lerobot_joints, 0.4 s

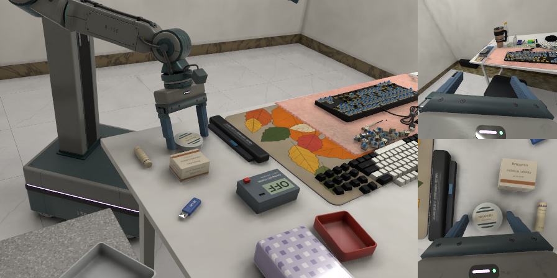R joints 1 33 81 23 -66 -149, 511 -548 767, 29 -19 -94, -55 -83 0, 88. L joints 8 8 96 32 -34 139, 696 246 974, 93 -23 -29, -32 -90 -29, 110. Torso joints 866. Camera 706 -1292 1241, -16 84 -52, 97 24 8
{"right_j1.pos": 1.1, "right_j2.pos": 33.2, "right_j3.pos": 80.6, "right_j4.pos": 23.0, "right_j5.pos": -65.5, "right_j6.pos": -148.8, "right_grip.pos": 80, "left_j1.pos": 8.1, "left_j2.pos": 8.2, "left_j3.pos": 96.2, "left_j4.pos": 31.5, "left_j5.pos": -33.7, "left_j6.pos": 138.8, "left_grip.pos": 100, "t1.pos": 866.1}

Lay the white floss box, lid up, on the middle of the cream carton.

{"right_j1.pos": 1.0, "right_j2.pos": 33.3, "right_j3.pos": 80.6, "right_j4.pos": 23.2, "right_j5.pos": -65.6, "right_j6.pos": -148.8, "right_grip.pos": 56, "left_j1.pos": 8.1, "left_j2.pos": 8.1, "left_j3.pos": 96.2, "left_j4.pos": 31.5, "left_j5.pos": -33.7, "left_j6.pos": 138.8, "left_grip.pos": 100, "t1.pos": 866.1}
